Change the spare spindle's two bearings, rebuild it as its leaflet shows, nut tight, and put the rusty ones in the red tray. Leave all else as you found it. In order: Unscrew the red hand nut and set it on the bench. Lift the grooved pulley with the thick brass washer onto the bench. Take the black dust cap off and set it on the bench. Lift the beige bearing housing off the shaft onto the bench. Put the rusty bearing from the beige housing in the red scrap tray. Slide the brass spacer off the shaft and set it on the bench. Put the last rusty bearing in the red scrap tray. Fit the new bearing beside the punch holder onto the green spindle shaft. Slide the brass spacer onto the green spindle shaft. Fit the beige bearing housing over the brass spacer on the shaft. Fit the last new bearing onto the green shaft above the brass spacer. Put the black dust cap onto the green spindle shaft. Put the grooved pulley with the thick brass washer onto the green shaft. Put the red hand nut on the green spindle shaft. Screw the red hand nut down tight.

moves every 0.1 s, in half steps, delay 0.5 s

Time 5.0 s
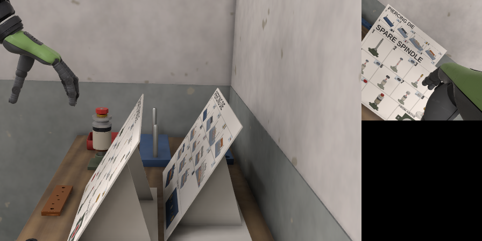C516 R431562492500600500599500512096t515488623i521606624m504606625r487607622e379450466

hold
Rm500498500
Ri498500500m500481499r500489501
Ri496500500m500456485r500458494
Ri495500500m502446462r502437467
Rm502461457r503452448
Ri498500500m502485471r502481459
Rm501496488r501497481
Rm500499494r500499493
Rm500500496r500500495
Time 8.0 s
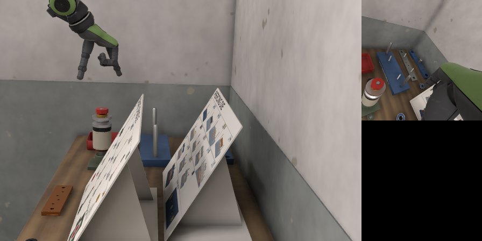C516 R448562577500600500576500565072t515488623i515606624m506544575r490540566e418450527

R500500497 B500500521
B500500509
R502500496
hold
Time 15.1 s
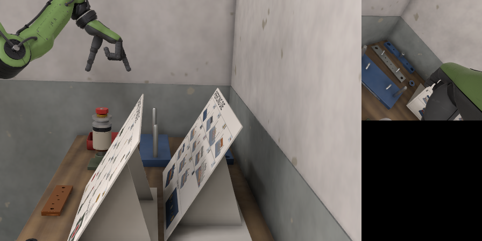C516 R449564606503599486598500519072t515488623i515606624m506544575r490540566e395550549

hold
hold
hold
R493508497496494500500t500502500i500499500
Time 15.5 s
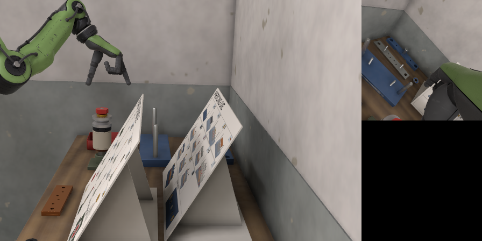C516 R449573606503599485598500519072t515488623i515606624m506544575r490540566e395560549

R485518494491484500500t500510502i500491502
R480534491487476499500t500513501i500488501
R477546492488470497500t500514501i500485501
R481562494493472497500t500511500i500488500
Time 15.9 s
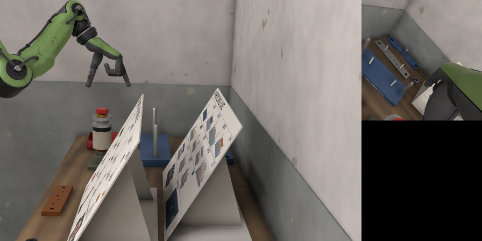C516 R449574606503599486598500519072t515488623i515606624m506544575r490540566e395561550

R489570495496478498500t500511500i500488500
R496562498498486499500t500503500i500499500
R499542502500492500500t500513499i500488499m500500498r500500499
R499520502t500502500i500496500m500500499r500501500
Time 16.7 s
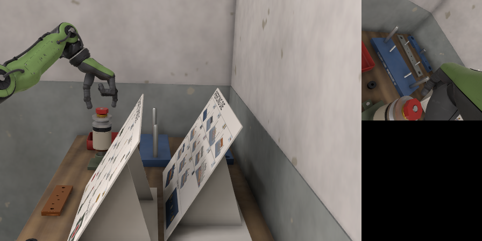C516 R444590604510597478590501543038t515510625i515583625m506544575r490540566e386566541

Rt499492501i499511501r500500502
Rt499491501i498512501m500500502r500500502
Rt499496500i499504500
Rt500500499
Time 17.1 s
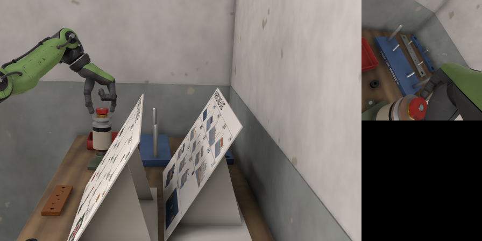C516 R444593604510597478589501545027t515517624i516574625m506544574r490540566e385567540

Rt500501500i500498500
Rt500501500
hold
hold
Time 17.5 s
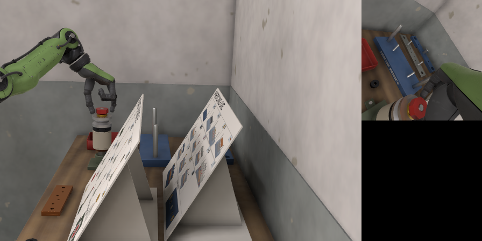C516 R444593604510597478589501545030t515516625i515578625m506544574r490540566e385567540

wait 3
R499500502
hold
hold
R500500500500500500500
Rt500505500i500495500
hold
Ri500495500
R498500499503502499500t500504500i500495500
Rt500504500i500495500
R500500500500500500500t500504500i500495500
Rt500499500i500497500
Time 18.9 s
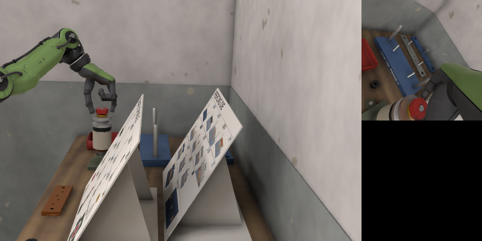C516 R444593604510597478589501545028t515517624i515576625m506544574r490540566e385567540

Rt501511497i502489497m500500499r500500499
R499500502496494498500t502523494i503478493m500500497r500500497
R497500501492482494500t503532489i505471488m500500497
R495500502488472492500i504472489m500500497r500500497
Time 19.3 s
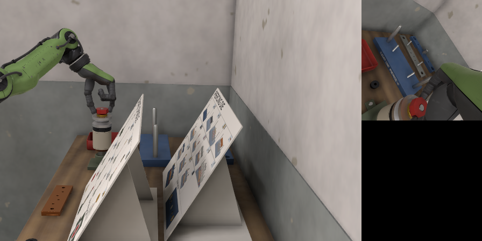C516 R444593604510597479590500544020t515522625i515570626m506544574r490540566e385567540

R494500504487468490500t501531489i499471488m500500497r500500497
R497502503485468489500m500500497r500500497
R500500496485468489500t505531489m500500497r500500497
R502498495488468488500
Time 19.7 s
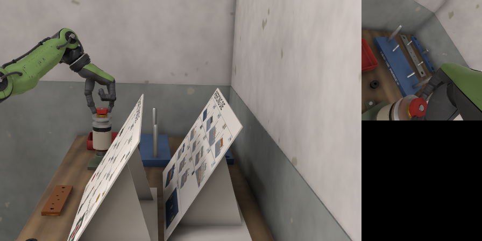C516 R444593604511597478589501545018t515523624i515567625m506544573r490540565e385567540

R502500496489468486500m500500497r500501497
R500500496489468486500
R500502496489468484500t499529490m500500497r500501498
R502502496489470484500
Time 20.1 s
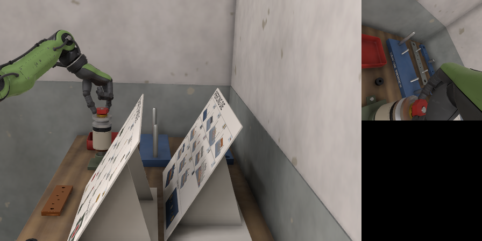C516 R443593605521594473578500563016t514524624i517566625m506544569r490540561e384568538

R502504495490468483500m500501498r500501499
R502504495491468481500
R502506495491468481500t494527491i504471488r500501499
R502506495493470482500
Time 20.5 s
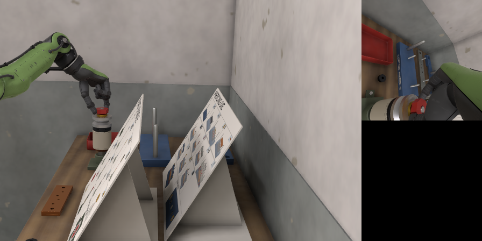C516 R443593605536589471562500578015t520525624i516567625m506544565r490541557e382568535

R502508495494468480500t491526492r500501500
R504510495495468478500
R504510495495468478500t489525491i501470487
R506510496497474483500
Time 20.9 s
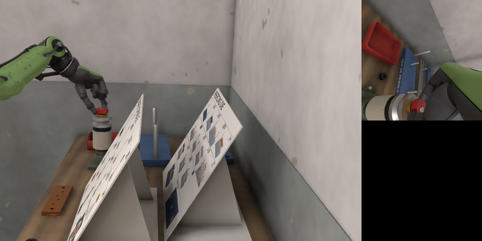C516 R443593605551582475544500590014t523527623i516567625m506545563r490542556e380568529

hold
Rt490527490i498472488
R509508500498498499500i497474489
R510506498
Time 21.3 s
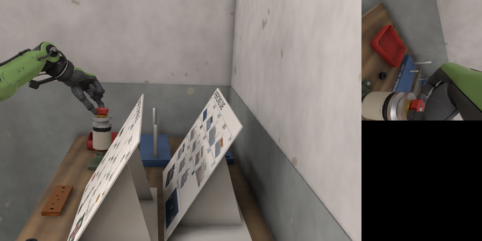C516 R442592604566573483525500597013t525528623i519567625m506545563r490543556e378566522

R507500499500500500500t496529490
hold
hold
hold
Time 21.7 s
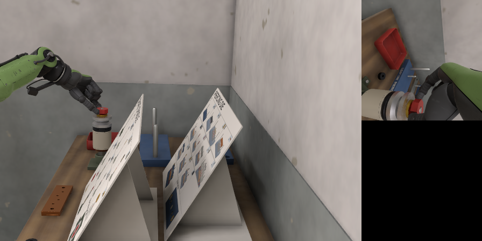C516 R442593604573568490514499599015t520525624i521565624m506545563r490543556e377564518

R513500499500510504500t498518495i502484495
R517500501501522513500t499503499i500497499
R519500502503528519500t500499500i500501500
R518500499504528519500t499498500i499502500
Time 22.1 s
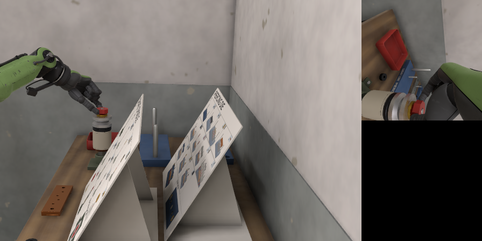C516 R441593604572569490514499599015t517525624i516565624m506545563r490543556e377565518

R513500499505530518500t499498500i500503500
R507500499507530518500t499495500i500505501m500500502r500499501
R504498500507530518500t497485500i499516501m500499506r500499505
R502496501508530517500t497478500i499526500m500498507r500497507
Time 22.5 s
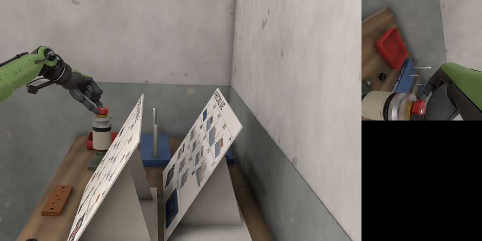C516 R442593605568572486521500598016t518524624i517566624m506545563r490543556e377566521

R502496501510530517500t498483500i499519500m500499507r500498507
R500498500511532516500t499492500i500508500m500500505r500499505
R501498498511532516500m500501504
R501498498511532514500
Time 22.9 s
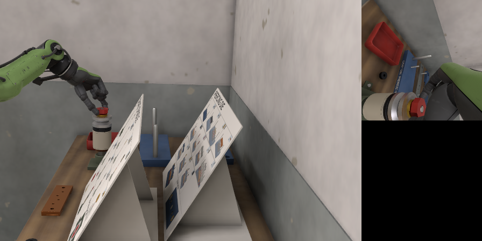C516 R443593604554581476540500592023t518520624i516571625m506545563r490543556e379567528

R498498499513532515500m500500501
R498498499514534513500
R498498499514534513500
R497498497515534511500
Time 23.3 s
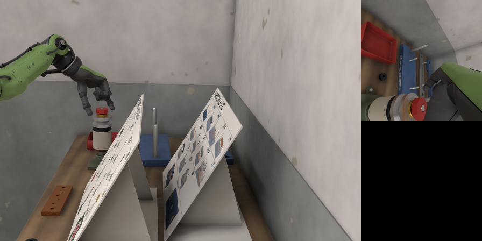C516 R443593604538588472559500581055t515499624i515595625m506543572r490540565e381568533

R495498496515534511500
R495498496516534509500
R497498497518534508500
R495500496519534506500
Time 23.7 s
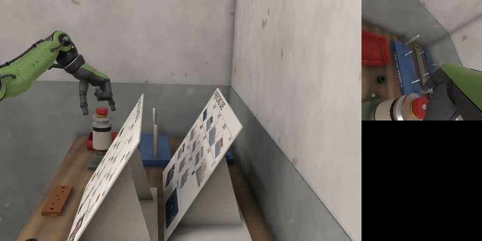C516 R442593604523594473576500565055t515499624i515594626m506544574r490540566e383568537

R493500495517534505500
R493500495517532505500
R493498497518530504500
R491500496518528504500
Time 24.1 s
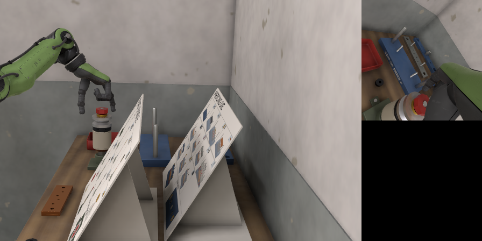C516 R441593604509598480589501545055t515499624i515594626m506543574r490540566e384568539

R491500496
R487500499
R481500509500490500500
R473500516500484500500
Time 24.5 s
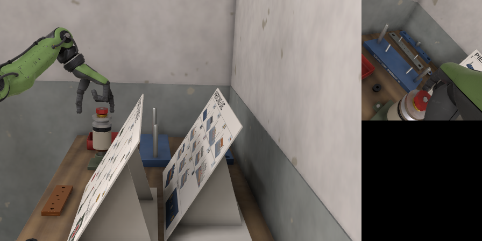C516 R440593603502600492598500522055t515499624i515594626m506543574r490540566e384567538

R467498516500482500500i500494501
R465498509500486500500i501491501
R468498494i500489501
R472498483i499489501
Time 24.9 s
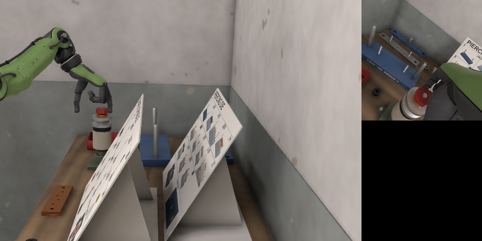C516 R438593603499600500600501510056t515499624i515596625m506543574r490540566e383568536

R482500472500504500500i498491501
R493502466500510500500
R504502467497514501500
R513500471497516501500i496504500
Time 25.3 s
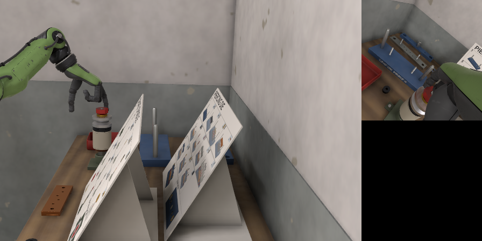C516 R433593606500600500598500520058t515499624i516600624m506543574r490540566e380569536

R522500481499516502500i496508500
R526502490500514500500i497511499
R529502504500508500500i499512498
R528500515i501512498
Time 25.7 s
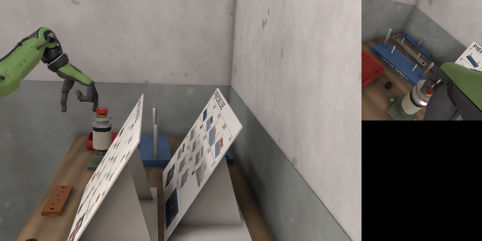C516 R428593603500600501598500519051t515499624i517586626m506543574r490540566e378569532

R523498528500496500500i502511498
R514498537500490500500i503508499
R500496539500484500500i504503500
R485496533501480498500i505497502
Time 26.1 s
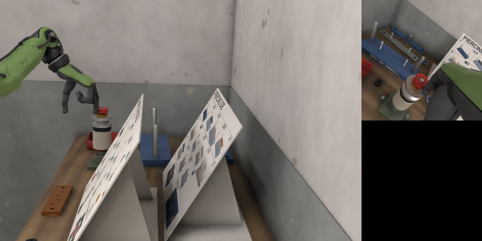C516 R431593598500600500600500508051t515499624i513585627m506543574r490540566e380567530

R475498522501482498500i504493502
R471500507500486500500i503490503
R472500494i501490502
R476500485i499491502
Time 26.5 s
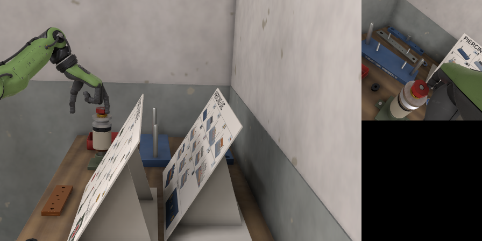C516 R436593601499600500600501509059t515499624i511602623m506543574r490540566e382568534

R485500476500504500500i499491502
R491500470500510500500i499492501
R502502466499514502500i496495500
R513502466497518501500
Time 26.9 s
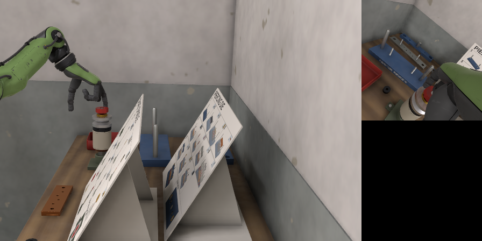C516 R432593606500600500598500520058t515499624i517600624m506543574r490540566e380569536

R522500475498518499500i496506499
R526500490500514500500i496509498
R529502504500508500500i496512498
R528500517i497514498
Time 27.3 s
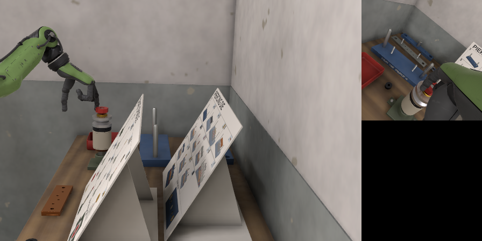C516 R428592603500600501598500519052t515499624i521589627m506543574r490540566e378569532

R523500528500496500500i500514498
R517498536500490500500i501510498
R502496540500484500500i503504500
R488496536500480500500i504498502
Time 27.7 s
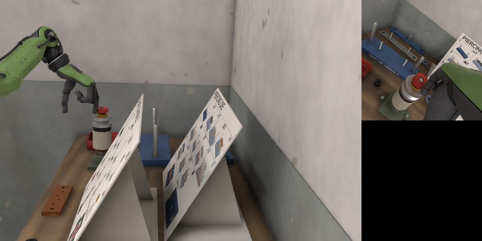C516 R431592598500600500600500508050t515499624i515584626m506543574r490540566e380567530

R476498524501482498500i505494503
R471498507501486498500i503490503
R473500492500492500500i501490502
R477500483i500490501
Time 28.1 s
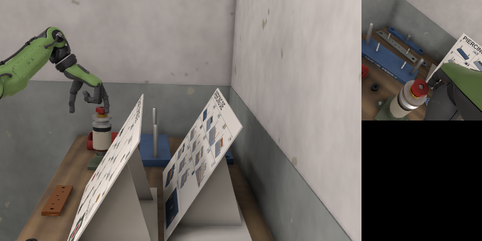C516 R436593601499600500600501508059t515499624i511601623m506543574r490540566e382568534

R483500475500504500500i498490501
R490500469500510500500i498491501
R502502466499516502500i495494500
R515502467499518502500i495500500
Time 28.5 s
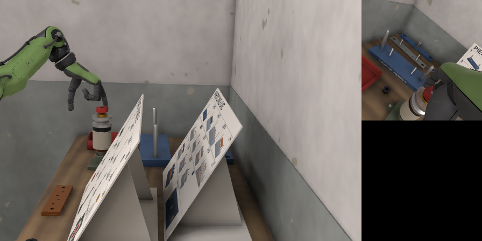C516 R432592606500600500598500520059t515499624i516602624m506543574r490540566e380569537

R524502476499518502500i496505500
R528502491500514500500i496509499
R529500504500508500500i497511499
R528500517i499512498
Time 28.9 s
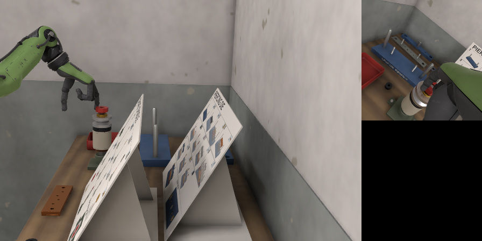C516 R428592603500600501598500519052t515499624i520589626m506543574r490540566e378569532

R524500526500496500500i501512498
R518498534500490500500i502510498
R508496532500490500500i504504500
Ri505499501
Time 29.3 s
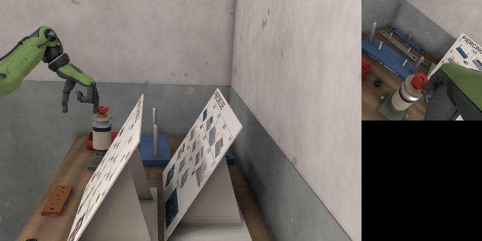C516 R431592598500600501600500508050t515499624i514585626m506543574r490540566e380567530

Ri505495502
Ri503492502
R498500499i502490502
R497500503i501488502
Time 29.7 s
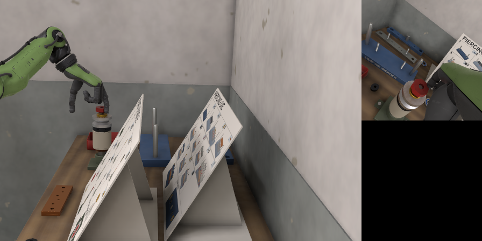C516 R436592600499600500600501508058t515499624i511600623m506543574r490540566e382567534

R491500511500492500500i501488502
R482500521500486500500i500487503
R473500516500484500500i500486503
R469500506500486500500i500485503
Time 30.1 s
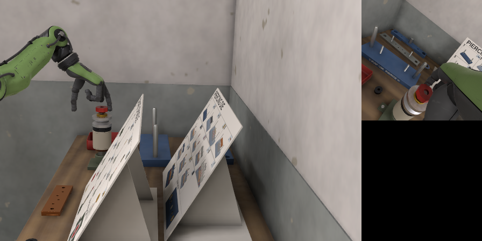C516 R436592603499600500599501510059t515499624i516603623m506543574r490540566e382568536

R470500493i499486502
R475500482
R484500473500504500500i498494500
R493502471500510500500i497499499
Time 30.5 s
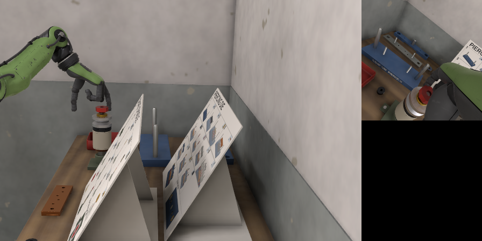C516 R435592605499600500599501515058t515499624i516601624m506543574r490540566e381568537

R503500473500514500500i498505499
R512500477499516502500i499509499
R520500485497516501500i499512499
R526500492500514500500i499514498
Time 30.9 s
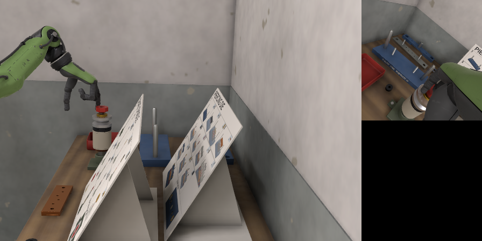C516 R430592605500600500598500521051t515499624i517587627m506543574r490540566e378569535

R530500502500508500500i499515498
R530500516i500516498
R524500530500496500500i502513498
R514500537500490500500
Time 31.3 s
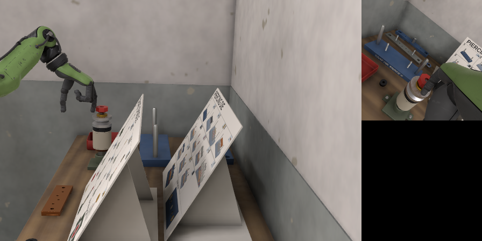C516 R429592599500600500599500513049t515499624i515583626m506543574r490540566e379568530

R499498537500484500500i504501500
R486498531501482498500i504496501
R478498521501482498500i504492502
R472500509500486500500i503490503
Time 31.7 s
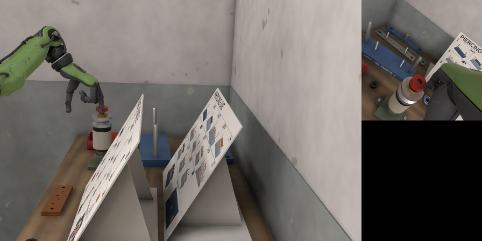C516 R434592598499600500600501506055t515499624i512595625m506543574r490540566e382567531

R470500498500492500500i501489503
R473500486i499488502
R482500477500504500500i499489502
R491502470499510502500i498491501
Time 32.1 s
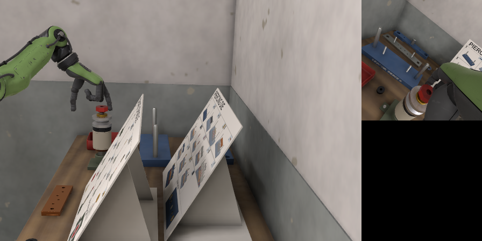C516 R435592605499600500599501515061t515499624i515606623m506543574r490540566e381568537

R503502469499514502500
R513502471500516500500i497502500
R522500481500516500500i497506500
R527500494499514502500i496509499
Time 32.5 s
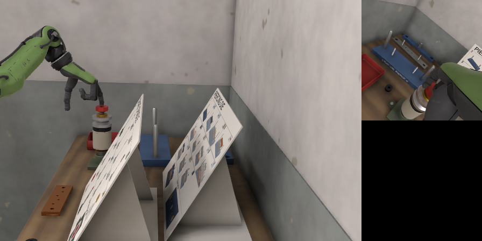C516 R430592605500600500598500521057t515499624i519598625m506543574r490540566e379569535

R529500508i497510498
R528500517i499511498
R521500527500496500500i502509499
R512498536500490500500i503504500
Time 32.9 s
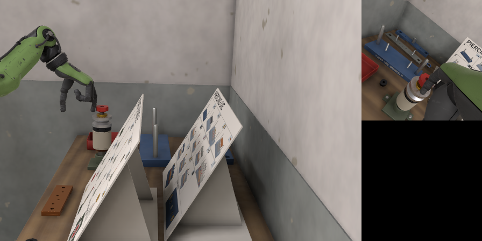C516 R429592599500600500599500513050t515499624i517584626m506543574r490540566e379568530

R499498537500484500500i504498501
R485498533501482498500i504494502
R474500519501484498500i503491502
R472498505500486500500i501490502
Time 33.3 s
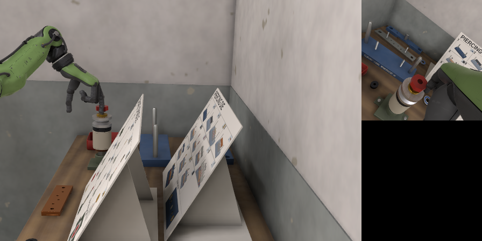C516 R434592598499600500600501506055t515499624i511594625m506543574r490540566e382567532

R473500492i499491501
R477500483i498492501
R485500476500504500500
R493500471500510500500i497500500
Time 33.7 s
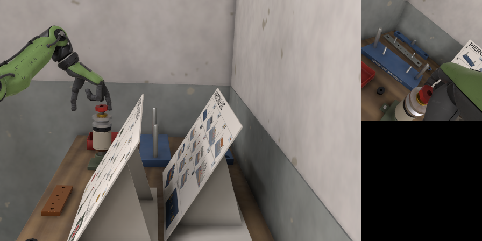C516 R435592605499600500599501515059t515499624i515602624m506543574r490540566e382568537

R504500471500516500500i497504500
R513502475499516502500i497507499
R522502486500516500500i498509499
R527502494500514500500i499511498
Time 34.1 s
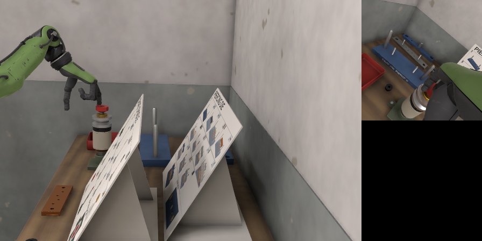C516 R430592605500600500598500521053t515499624i518590626m506543574r490540566e379569535

R530500507i500511498
R528500517i501509498
R520500529500494500500i503505499
R514498532500492500500i504500501
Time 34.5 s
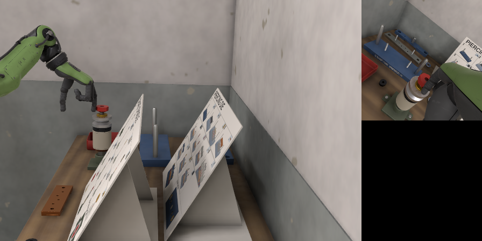C516 R429592599500600500599500513051t515499624i515586627m506543574r490540566e379568530

R517498525500496500500i504496502
R523498512500502500500i502493502
R521500503500504500500i501494501
Ri499496501
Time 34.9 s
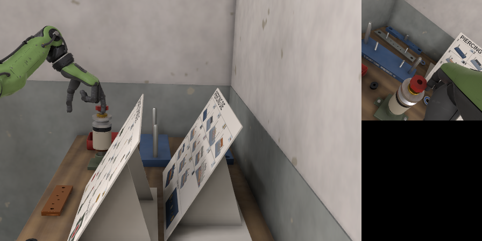C516 R434592598500600500600500506057t515499624i512599624m506543574r490540566e382567532

hold
Ri499499500
R497498501
hold
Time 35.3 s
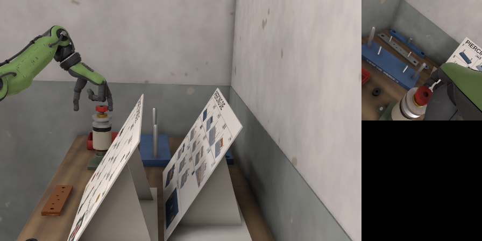C516 R438592603499600500600501508057t515499624i516598625m506543574r490540566e384567537

R506500501t500508500i500493500
R516500503500504500500t500512500i500488500
R523498503t500511500i500488500
R523498503500506500500t500511500i500488500
